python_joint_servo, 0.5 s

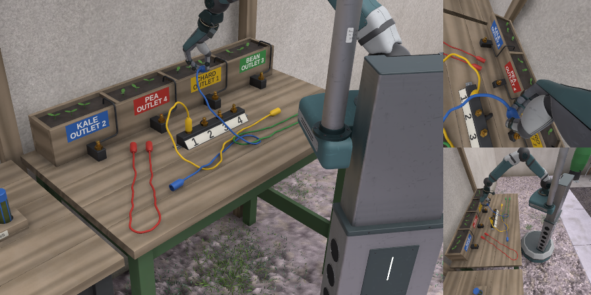R joints -45 37 91 29 -20, 482 420 1082, 0 -29 -96, 46 85 -26, 15, tips 15 30 123, 21 60 125, 5 60 125. Torso joints 767. Base. Camera -1103 591 1783, 84 -13 -53, -14 -99 1
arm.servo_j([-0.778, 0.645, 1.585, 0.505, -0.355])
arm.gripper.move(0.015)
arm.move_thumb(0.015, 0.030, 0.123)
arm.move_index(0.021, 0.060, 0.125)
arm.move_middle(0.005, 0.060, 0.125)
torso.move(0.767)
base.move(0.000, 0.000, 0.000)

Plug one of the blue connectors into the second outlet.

arm.servo_j([-0.744, 0.536, 1.854, 0.102, 0.159])
arm.gripper.move(0.001)
arm.move_thumb(0.020, 0.068, 0.104)
arm.move_index(0.019, 0.032, 0.111)
arm.move_middle(0.005, 0.046, 0.118)
